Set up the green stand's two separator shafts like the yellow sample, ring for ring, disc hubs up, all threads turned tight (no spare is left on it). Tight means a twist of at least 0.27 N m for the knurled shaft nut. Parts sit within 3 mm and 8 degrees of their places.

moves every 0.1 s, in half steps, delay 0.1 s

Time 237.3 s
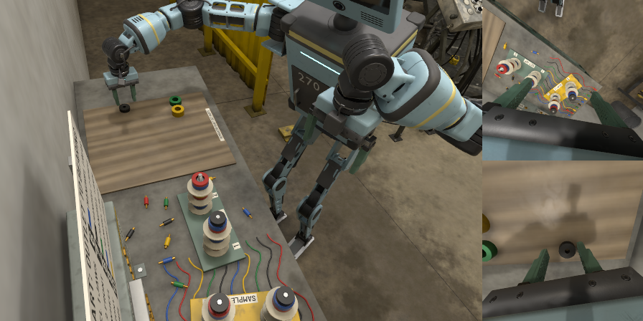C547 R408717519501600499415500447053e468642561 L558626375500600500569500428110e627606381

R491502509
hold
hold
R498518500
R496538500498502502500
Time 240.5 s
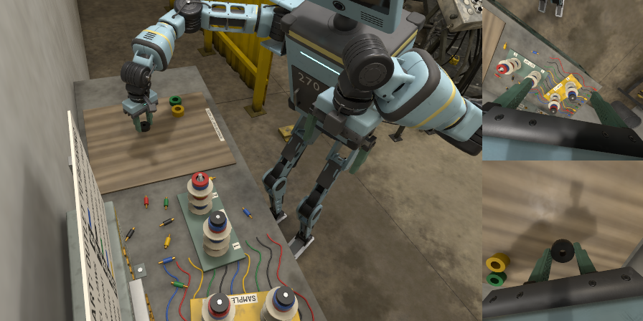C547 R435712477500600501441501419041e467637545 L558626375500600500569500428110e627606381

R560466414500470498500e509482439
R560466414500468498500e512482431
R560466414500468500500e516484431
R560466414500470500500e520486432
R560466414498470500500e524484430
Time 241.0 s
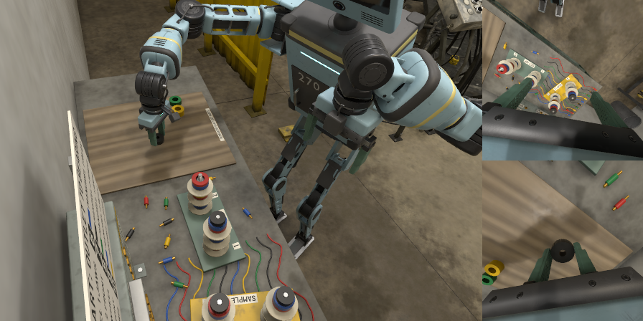C547 R451702453500600501468501405041e470633528 L558626375500600500569500428110e627606381

R560468416500470500500e529490425
R558464414500472500500e535492421
R562468414500474500500e541494422
R560464414498476500500e547490423
R560466416498478500500
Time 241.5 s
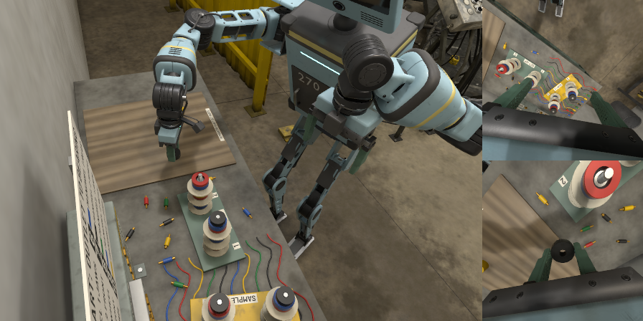C547 R468693429500600501494501400041e479630506 L558626375500600500569500428110e627606381

R558468418500482500500
R550470429500486500500
R538480448500490502500
R521490470500494502500
hold
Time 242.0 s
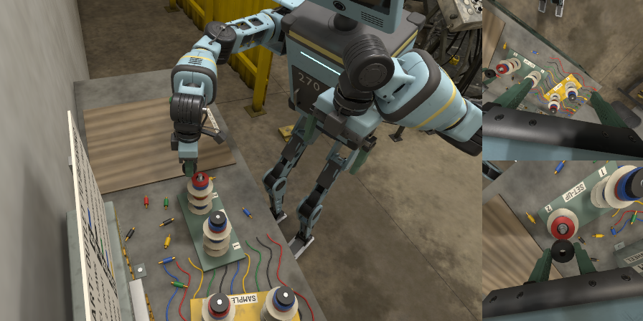C547 R481686410500600501508501400041e495630486 L558626374500600500569500428110e627606381

R500498500
hold
hold
R514500500498500500500
R526502499
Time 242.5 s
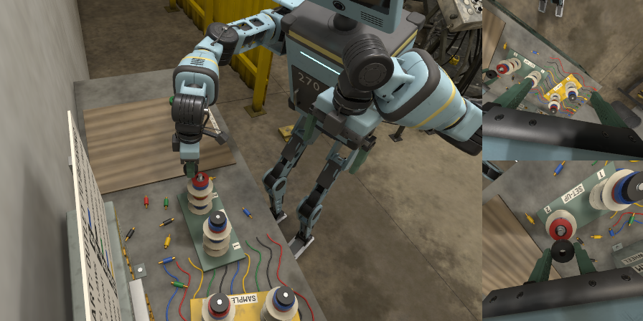C547 R481685410500600500509500400041e496630485 L558626375500600500569500428110e627606381

R530504501
R526506501500502498500
R514508500
R504510498
R500514500
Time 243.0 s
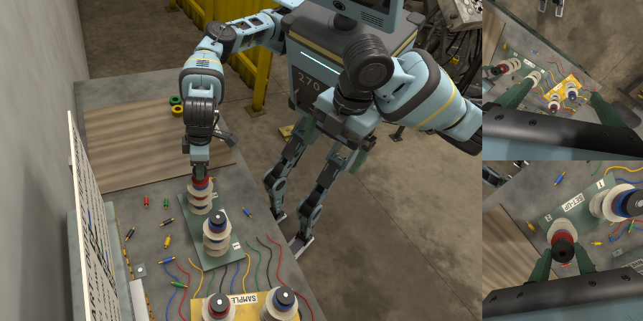C547 R487687410500600500508500400041e495629486 L558626375500600500569500428110e627606381

R500514500
R500514500
R500514500
R500516500
R500508500
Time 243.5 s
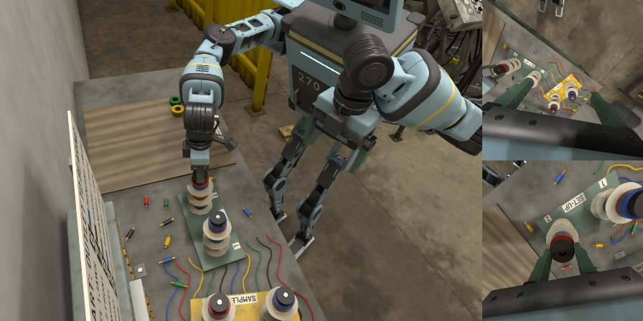C547 R488691410501600500508500400041e495631486 L558626375500600500569500428110e627606381

hold
hold
hold
R498502500500544500500
R498502500500590500500
R498502500500606500500
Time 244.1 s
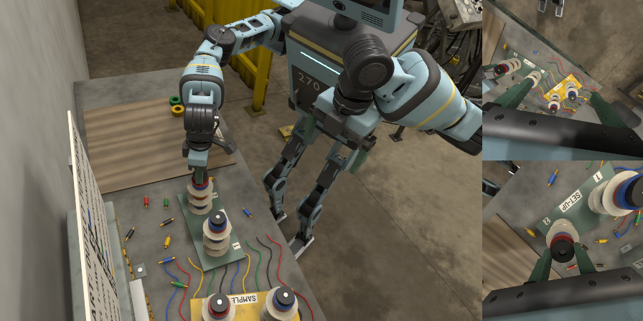C547 R488692410501600500485500401041e495632486 L558626375500600500569500428110e627606381

R498502500500606500500
R498502500500606500500
R498502500500608500500e504486496
R498502500500608500500
R498502500500608498500
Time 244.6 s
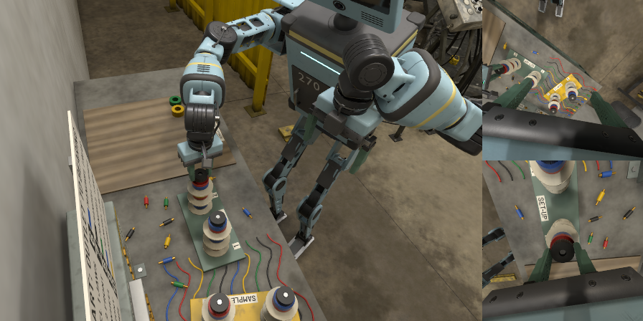C547 R488692410500600499408499461041e495630486 L558626375500600500569500428110e627606381

R500502500500606498500
R500500500500606498500
R500500500500608498500
R500500500500608498500
R500500500500606498500
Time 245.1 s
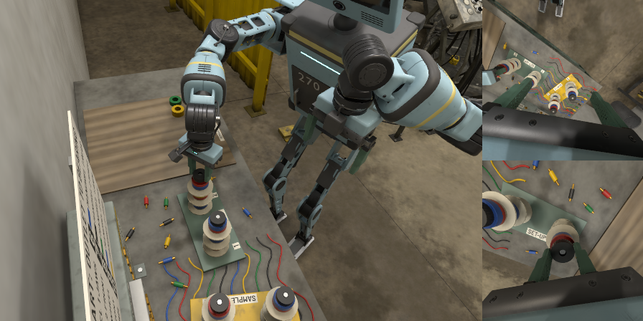C547 R487692410499600500419499558041e496628486 L558626375500600500569500428110e627606381

R500500500500606498500
R500500500500608498500
R500500498498608498500
R500500498498606498500
R500500498498606498500e504488498
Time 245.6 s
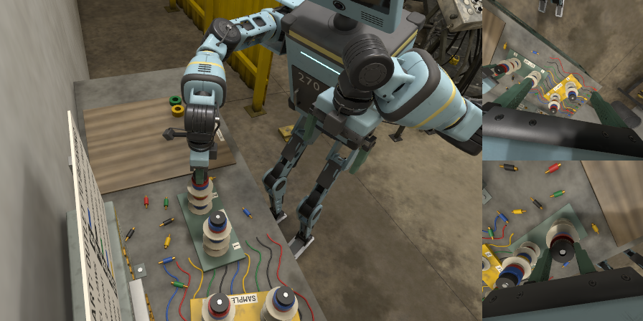C547 R487692410499600501507499600041e497627485 L558626375500600500569500428110e627606381

R500500498498606500500
R500500498500606500500
R500500498500606500500
R500500498500600500500
R500500498500562500500
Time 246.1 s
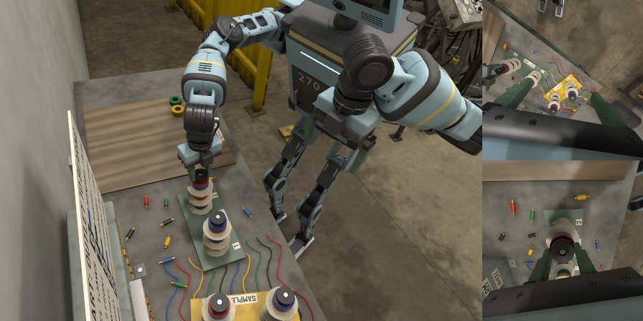C547 R487692410500600501588500548041e498624485 L558626375500600500569500428110e627606381

R500498498500522500500
hold
hold
R500500498500498500510
R500500498500498500509
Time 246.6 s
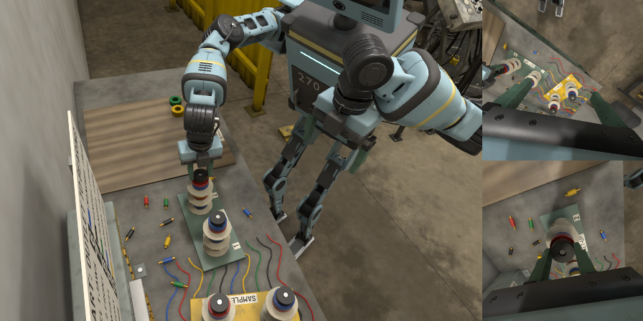C547 R487692410500600501595500530041e499623484 L558626375500600500569500428110e627606381

hold
hold
R500500500500492500500
R500500500500454500500
R500500500500416500500
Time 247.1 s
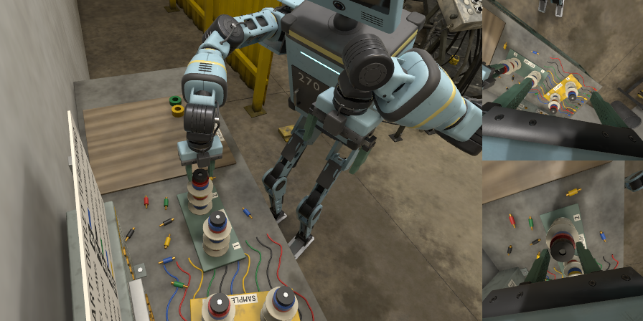C547 R488692410500600501593500537050e499624484 L558626375500600500569500428110e627606381

R500500500500398500500
R500500500500394500500
R500502502500394500500
R498500502498394502500
R498500500498394502500
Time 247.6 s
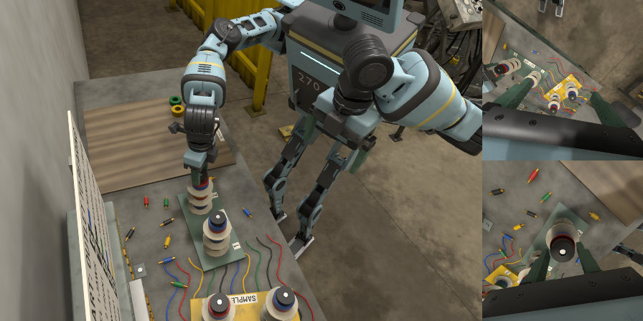C547 R488692410500600501521499598050e497626485 L558626375500600500569500428110e627606381

R500500500500394500500
R500502500500394500500
R500500498500394502500e500500500
R500500500500394502500
R502498500500394500500
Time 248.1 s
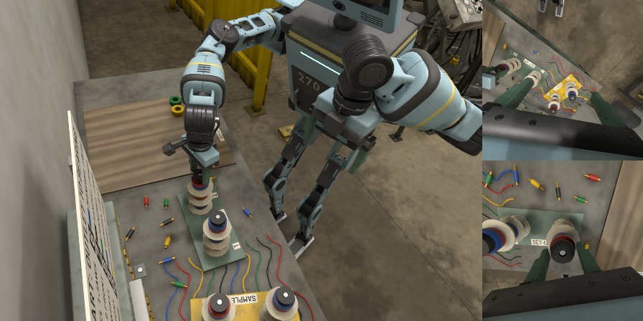C547 R487692410499600500428499570050e496628485 L558626375500600500569500428110e627606381

R500500500500394500500
R498500500500394500500
R500502500500396500500
R500502500498394500500
R500500500498394500500
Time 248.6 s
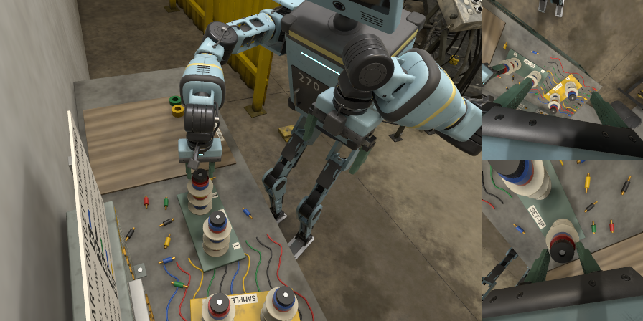C547 R488692410500600500403500477050e495630486 L558626375500600500569500428110e627606381

R500500500500394502500
R500500500500394502500
R500500500500394500500
R500500500500394500500
R500500500500394500500e502500500
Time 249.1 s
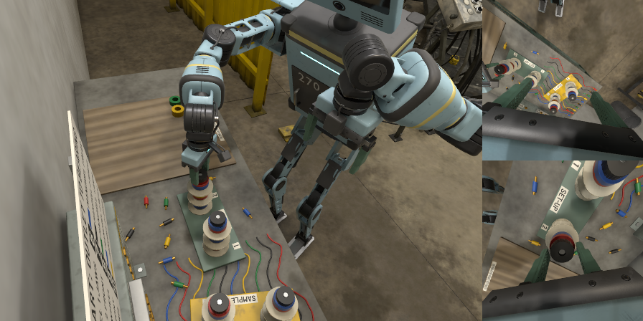C547 R487692410500600500468500405050e495632486 L558626375500600500569500428110e627606381

R500500500500394500500
R500500500500394502500
R502500500500394502500
R500500500498394500500
R500500500500394500500
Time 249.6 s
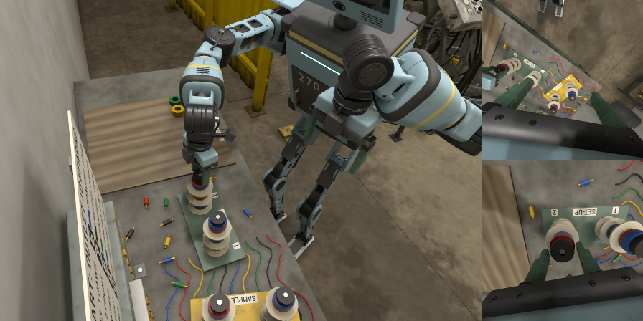C547 R488692410500600500564500423050e495633486 L558626375500600500569500428110e627606381

R500500500500402500500
R502500500500440500500
R500502502500480500500
R500500500
R500500500500500500460
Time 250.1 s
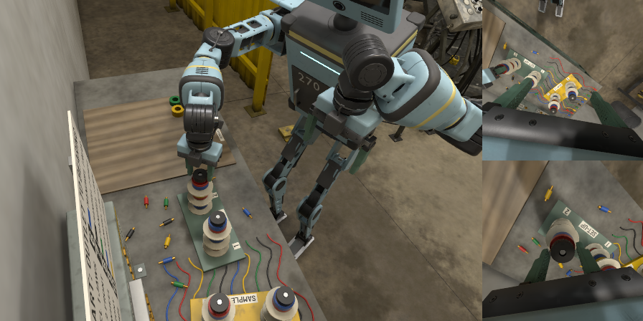C547 R488692410501600500595499470050e494634486 L558626375500600500569500428110e627606381

R500500500500500500460
R500500500500500500460
R500500500500500500490
R500500500500508500490
R500500500500546500490
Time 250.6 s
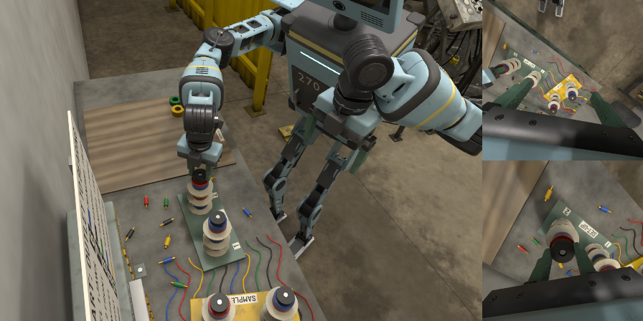C547 R488692410501600500595499469040e494634486 L558626375500600500569500428110e627606381

R500500500500584500500
R500500500500602500500
R500500500500606500500e502488498
R500500500500606498500
R500498500500606498500
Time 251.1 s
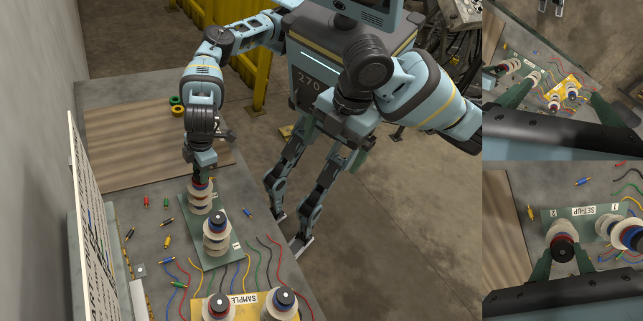C547 R488692410500600499541499409040e494632486 L558626375500600500569500428110e627606381

R498498500500606498500
R498498500500606498500
R498498500500606500500
R498498500500608500500
R500498500500608500500
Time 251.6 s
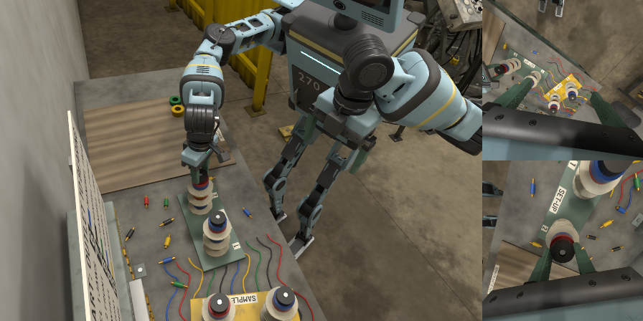C547 R488692410500600499445499416040e495631486 L558626375500600500569500428110e627605381

R500498500500606498500
R500498500500606498500
R498498500502606498500e509488493
R500498500502606498500
R500498500500606498500
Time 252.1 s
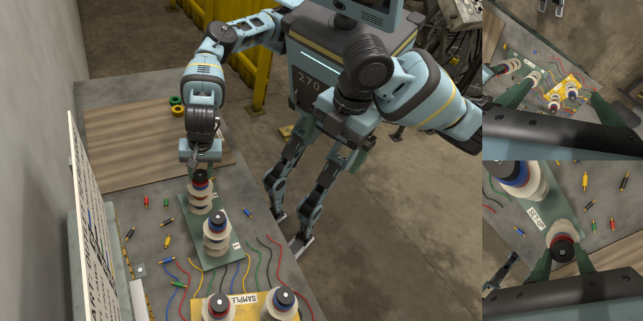C547 R488693410499600500400499502040e495629486 L558626375500600500569500428110e627606381

R500498500500606498500
R500498500500606498500
R500498500500606498500
R500496500500606498500
R500496498500608498500
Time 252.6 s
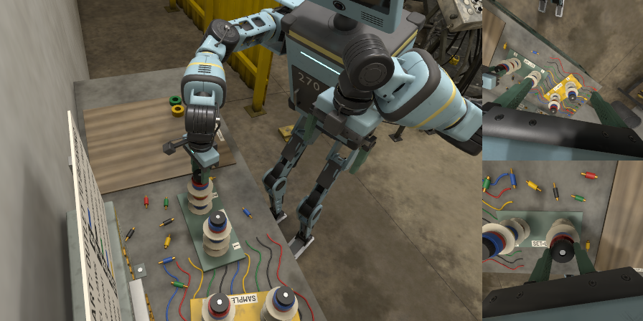C547 R487693410499600501449499586040e496628485 L558626375500600500569500428110e627606381

R500496498498606498500
R500496498498606500500
R500496498498606500500
R500496498498606500500e506484499
R500496498498606500500
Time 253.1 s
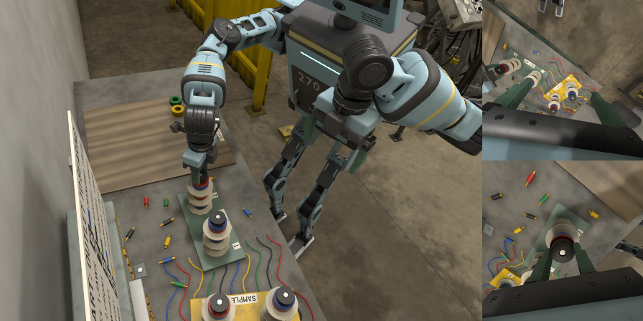C547 R487693410500600501546499589040e497626485 L558626375500600500569500428110e627606381

R500496498498606500500
R500496498498600500500
R500496498498562500500
hold
hold
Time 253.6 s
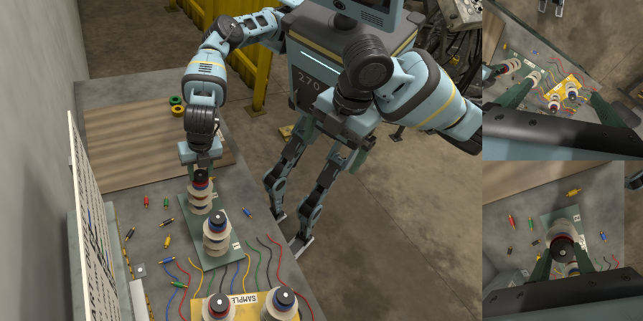C547 R487693410500600501595500531040e499624484 L558626375500600500569500428110e627606381

R500496498500500500500
hold
hold
R500496498498498500510
hold
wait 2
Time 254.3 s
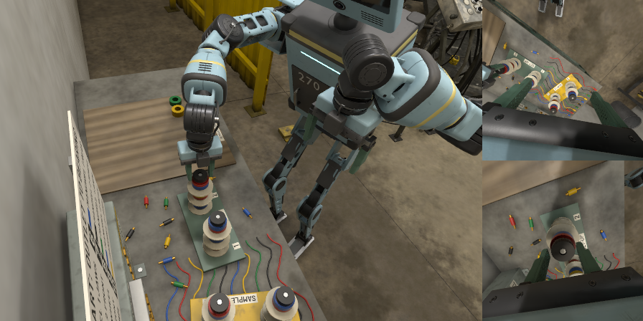C547 R487692410500600500595500531050e499623485 L558626375500600500569500428110e627605381

R500502500502492500500
R500502500500456500500
R502502500500416500500
R500500502500398500500
R500500500500394500500
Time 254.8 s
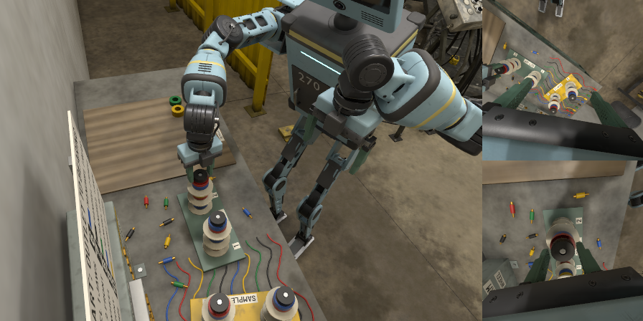C547 R488692410500600500580500560050e498624485 L558626375500600500569500428110e627606381

R498500500500394502500
R498500500500394502500
R500500500500394500500
R500500500500394500500
R498500502498394502500
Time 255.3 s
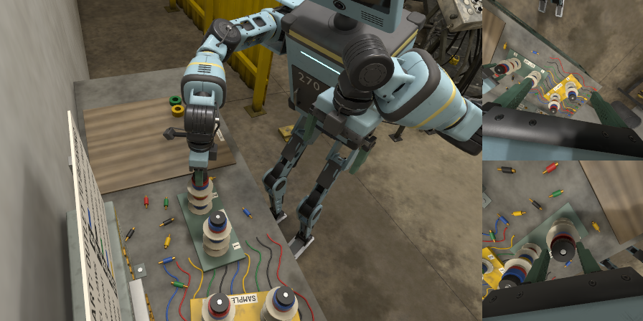C547 R488692410500600501491499600050e497627485 L558626375500600500569500428110e627606381

R500500500498394500500
R500500500500394500500
R500500500500394502500
R502500500500394502500e498498502
R500500500500394500500
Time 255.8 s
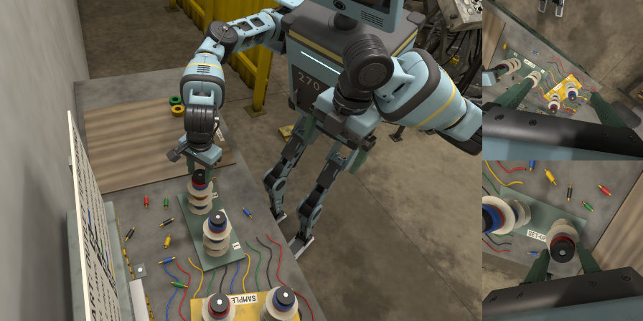C547 R487692410500600500411500546050e496629486 L558626375500600500569500428110e627606381

R500500500500394500500
R500500500500394500500
R500500500500394500500
R500500500498394500500
R500500500498394500500
